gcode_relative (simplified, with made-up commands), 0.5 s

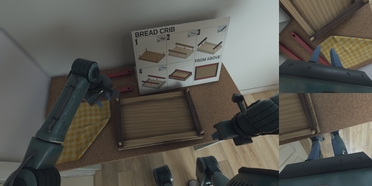R 262 -49 115, 0 0 -100, -6 -100 0, 38. L 490 357 107, 0 0 -100, -63 78 0, 32. Base. Camera 208 243 639, 48 -7 -88, -19 -98 -3

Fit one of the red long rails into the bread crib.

T2 G91 G1 X36.2 Y20.8 Z-0.7 A0.4 B0.1 C20.5 S32.4
